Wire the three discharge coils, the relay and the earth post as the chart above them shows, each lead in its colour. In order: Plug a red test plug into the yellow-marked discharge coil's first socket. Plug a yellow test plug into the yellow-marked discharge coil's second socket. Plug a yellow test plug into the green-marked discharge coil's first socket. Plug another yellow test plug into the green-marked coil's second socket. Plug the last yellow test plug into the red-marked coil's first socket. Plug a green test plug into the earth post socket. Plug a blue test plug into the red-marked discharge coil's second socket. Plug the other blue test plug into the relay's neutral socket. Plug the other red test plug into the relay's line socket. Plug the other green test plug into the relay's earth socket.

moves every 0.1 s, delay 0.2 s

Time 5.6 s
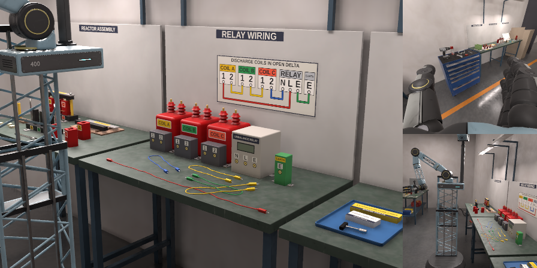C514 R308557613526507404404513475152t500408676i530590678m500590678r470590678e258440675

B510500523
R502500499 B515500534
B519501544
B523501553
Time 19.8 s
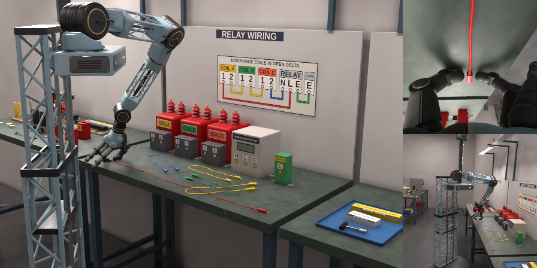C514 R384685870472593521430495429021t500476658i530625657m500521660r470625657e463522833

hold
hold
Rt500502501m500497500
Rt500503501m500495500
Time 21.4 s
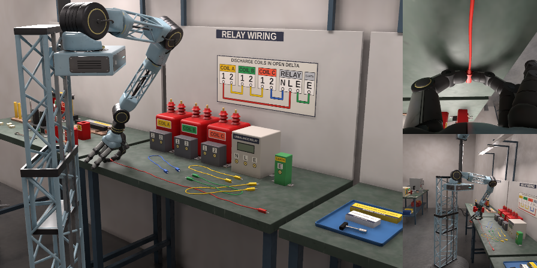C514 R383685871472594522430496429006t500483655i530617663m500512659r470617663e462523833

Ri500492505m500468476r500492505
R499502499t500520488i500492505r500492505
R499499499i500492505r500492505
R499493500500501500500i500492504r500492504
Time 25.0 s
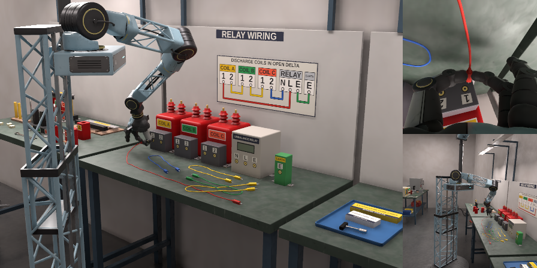C514 R420672910506591541427476564006t500483657i530590678m500512661r470590678e479535817

hold
hold
R499499499
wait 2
R500500500
R501499500
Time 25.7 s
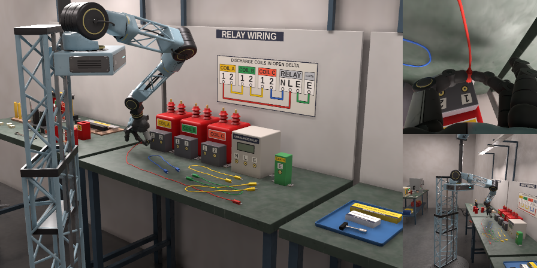C514 R420672910506591541427476564006t500483657i530594676m500512661r470594676e479535817

R507495500499500501500
R513492500498500502500
R513493501498499502500t500511493m500480487
R508497503499499502500t500510494m500482489
R505501504499500501500
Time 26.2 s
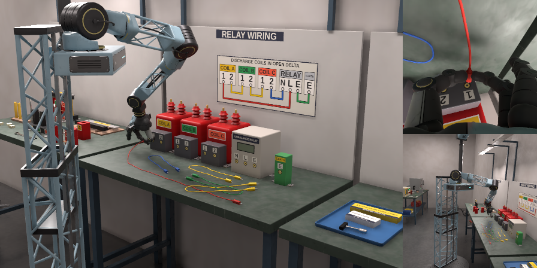C514 R423670910505592540427476564006t500483657i530594676m500512661r470594676e480532817

R504502505
R504502504
R503502503
hold
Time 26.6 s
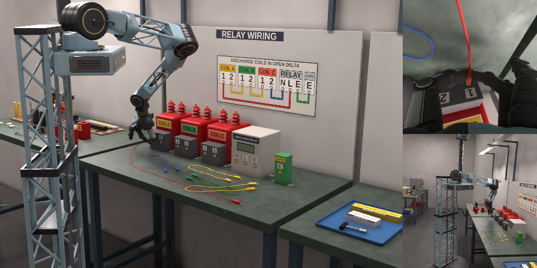C514 R426670912503592539427476564006t500483657i530594676m500512661r470594676e480531817

R500500501
hold
hold
R501500501
R502501502
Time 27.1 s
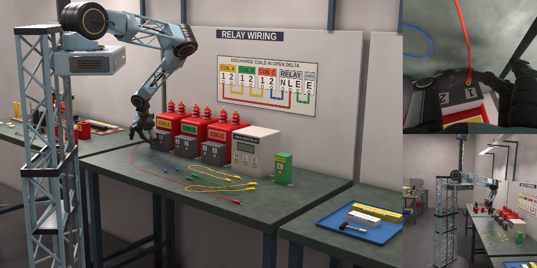C514 R426670913503592539427476564006t500483657i530594676m500512661r470594676e480531817

hold
hold
hold
R501500501
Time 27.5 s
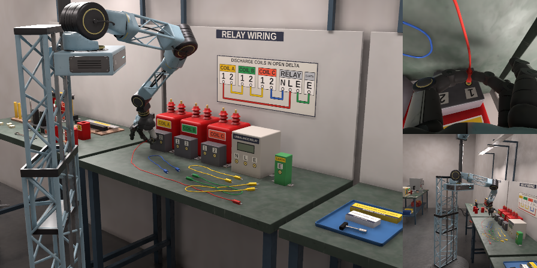C514 R427671913503592539427476564006t500483657i530594676m500512661r470594676e479531818

R502501502
hold
hold
hold
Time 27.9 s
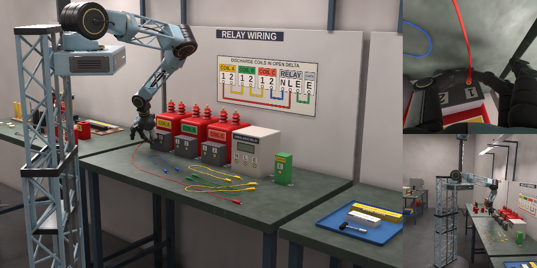C514 R427671914503592539427476564006t500483657i530594676m500512661r470594676e479531818

R501500501
R502501502
hold
R501500501
hold
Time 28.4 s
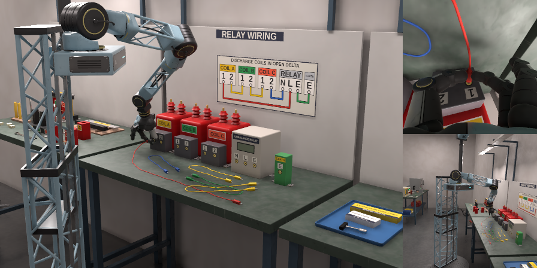C514 R427671915503592539427476564006t500483657i530594676m500512661r470594676e479531818

Rt500511494m500480488
Rt500515491m500476483
R502499501t500517489m500473480
R503499503t500519488m500470478
Rt500521486m500467474
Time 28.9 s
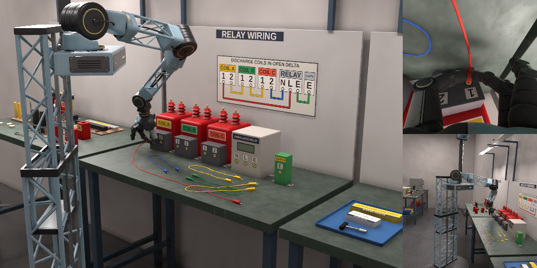C514 R427671915503592539427476564005t500483658i530594676m500512661r470594676e479531818

Rt500522485m500466473
hold
hold
R503499503
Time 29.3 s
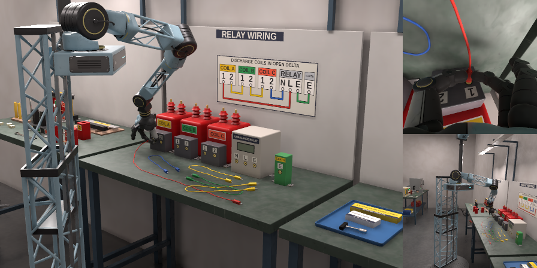C514 R428671915503592539427476564005t500484658i530594676m500512661r470594676e479531818

R505499504
R504499504
hold
hold
hold
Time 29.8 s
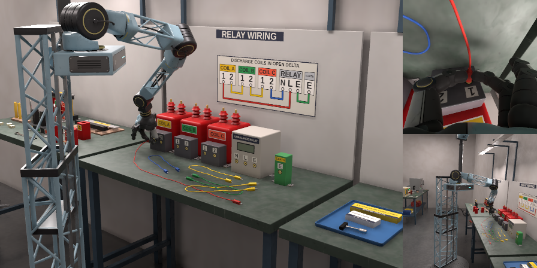C514 R428671916503592539427476564005t500484658i530594676m500512661r470594676e478531819

hold
R504499503
R505499504
hold
R503499503
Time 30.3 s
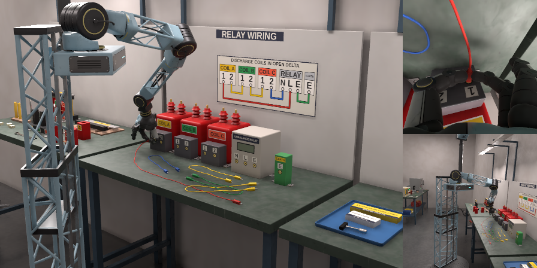C514 R429671916503592539427476564005t500484658i530594676m500512661r470594676e478531819

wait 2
R503499503
R504499504
R504499504
hold
R503499503
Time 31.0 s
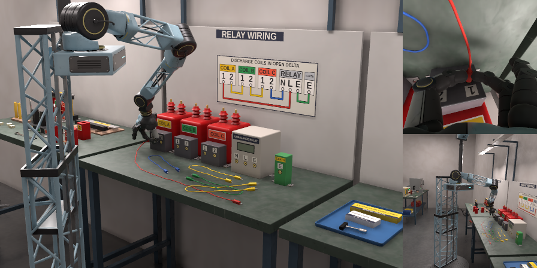C514 R429671917503592539427476564005t500484658i530594676m500512661r470594676e478531819

R502499502
R501499501
R500499500
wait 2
R501499500t500512493m500480488
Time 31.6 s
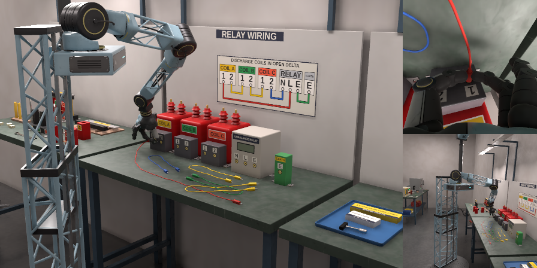C514 R429671917503592539427476564005t500484658i530594676m500512661r470594676e478531819

Rt500500499m500499500
R502499501t500499500m500500501e501502499
Rt500499500m500501500e501502499
R501499500t500499500
R500498498t500498500m500501499
R499494496t500494500i500502499m500505499r500502499
R499489492t500493500i500515492m500509499r500515492
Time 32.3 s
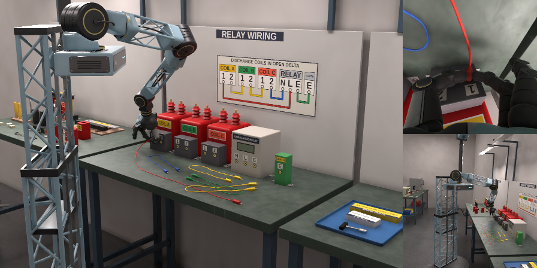C514 R430671917503592539427476564009t500482658i530594676m500514661r470594676e479531818

R502482485t500495500i500520489m500507499r500520489
R507479477t500498500i500520488m500503500r500520488
R516478467499500499500i500516489r500516489e525477478
R526479459498500499500i500511492r500511492e530476470
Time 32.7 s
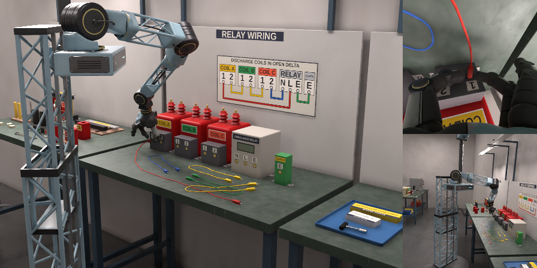C514 R430665913504592539427476564022t500476658i530610668m500521660r470610668e484525815

R536484454497500499500e531477466
R542490452497500499500i500502498r500502498
R544496450497500499500i500503497r500503497
R545497450497500499500
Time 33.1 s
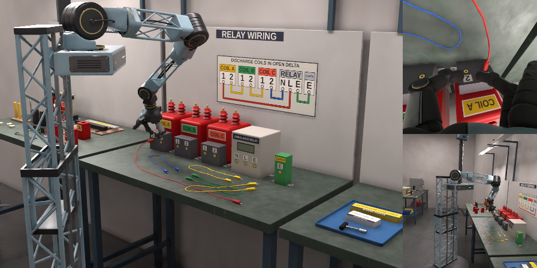C514 R442658896505593537427478565022t500476657i530622659m500521660r470622659e496516801

R545499450497500499500
R545500450497500499500
R544500450497500499500i500504496r500504496
R545500450497500499500
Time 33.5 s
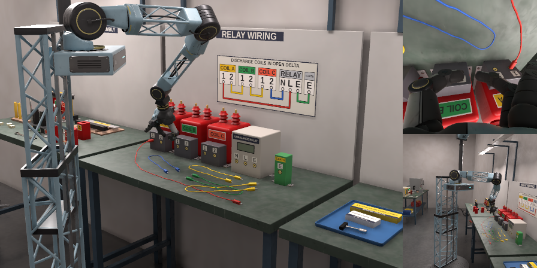C514 R460657876506594534426481565022t500476658i530622660m500521660r470622660e506509785

R545500450497500499500
R544500451497500499500
R545500451497501498500
R544500450497501499500
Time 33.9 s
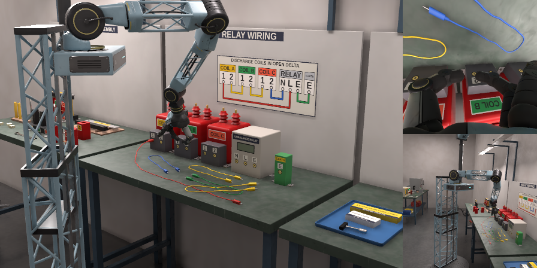C514 R476657858507595531426484565022t500476658i530622659m500521660r470622659e512503772

R545500450497500499500
R545500450497500499500
R545501451497500498500
R544502451
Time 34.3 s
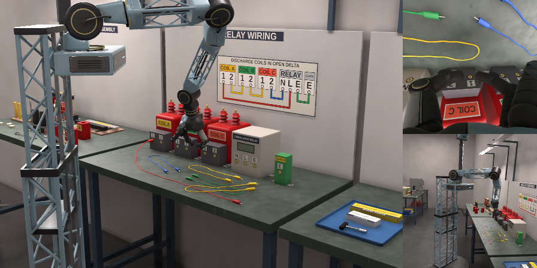C514 R497657835509596528426488566022t500476658i530622659m500521660r470622659e516494754

R544504451497500499500
R543507451497501499500
R540511456497501499500
R536515460498500499500
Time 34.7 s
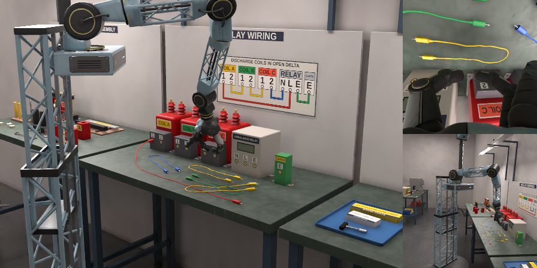C514 R515658815511596524426491566022t500476658i530622659m500521660r470622659e517488743

R528517469498500499500
R520517477
R511513489
R505509495
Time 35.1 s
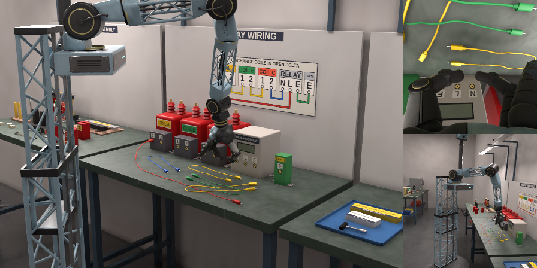C514 R528665800512597522426494567022t500476658i530622659m500521660r470622659e518491739

R500505499
hold
hold
hold
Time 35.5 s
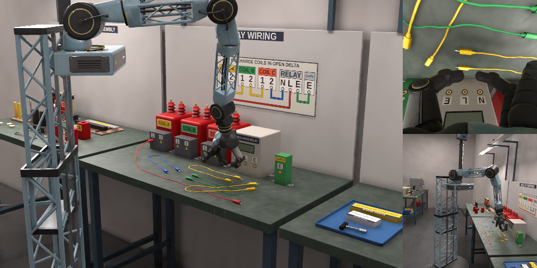C514 R530668798512597522426494567022t500476658i530622659m500521660r470622659e518494738

R501504500500501499500
R503510500500503499500
R504519500500505500500
R506526500500506500500e501526502
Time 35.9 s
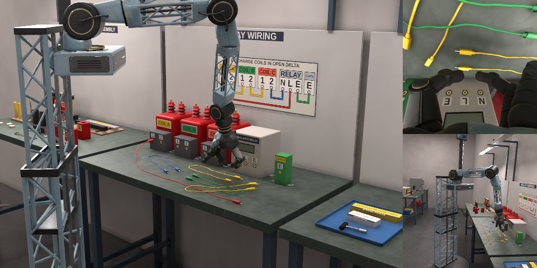C514 R531670798513597521427495568022t500476658i530622659m500521660r470622659e519496737

R504528500500506500500e502529501
R502526500500504500500e501527499
R500517498500502499500
R495515495
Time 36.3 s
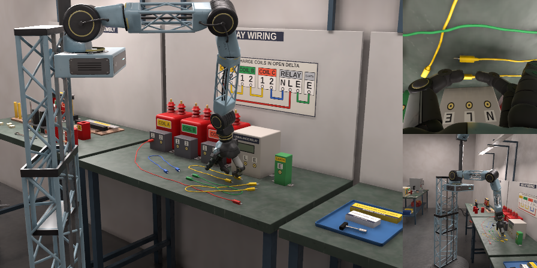C514 R533679798514597520432495573022t500476658i530622659m500521660r470622659e519504738

R492506492
R488502489
R484498486
R483496485
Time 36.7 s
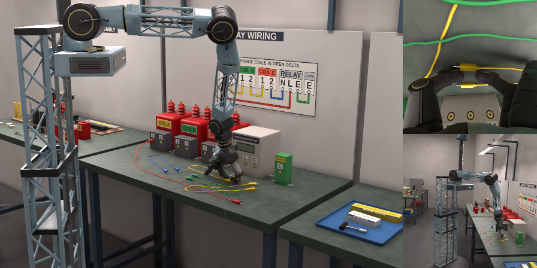C514 R530684795515597520433495574022t500476658i530622659m500521660r470622659e519511732

R486489488500501500500
R491482493500504500500
R495477497500509500500
R495476499501515499500
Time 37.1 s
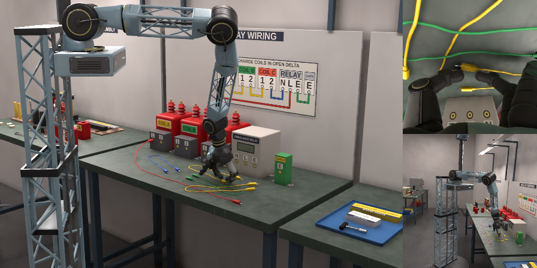C514 R524680790516597520435495576022t500476658i530622659m500521660r470622659e519510723

R494478499501521499500
R492481499502526498500
R493486499501528498500
R493490499501529498500
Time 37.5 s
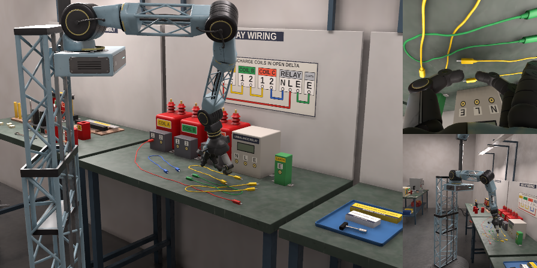C514 R522670790522596516458495591022t500476658i530622659m500521660r470622659e518509713

R492494499501529498500
R492497499501529497500
R493499499500529497500
R494500501500529497500
